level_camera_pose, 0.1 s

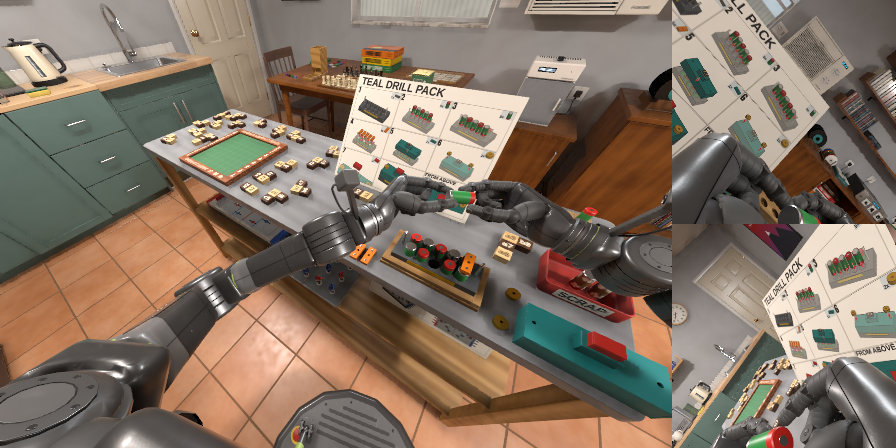R 225 264 298, -99 0 14, 14 0 99, 21, tips 15 22 124, 15 73 126, 6 44 74, -10 40 66, -21 39 59. L 186 263 305, 99 1 -14, -14 0 -99, 8, tips 15 -31 124, 15 -63 125, 7 -46 63, -10 -42 56, -22 -42 51. Base. Head 18 40. Camera 415, -3 73 68, 100 4 0
R556566324401500514514500599021t500500500i500500500m500500500r500500500l500500500 L546566326599501486486500401008t500500500i500500500m500500500r500500500l500500500 B500500500 E500500

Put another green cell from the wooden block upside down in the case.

R559566324401500514514500599022l500501499 L546566326599501486486500401000t502483494i503515494m500501501
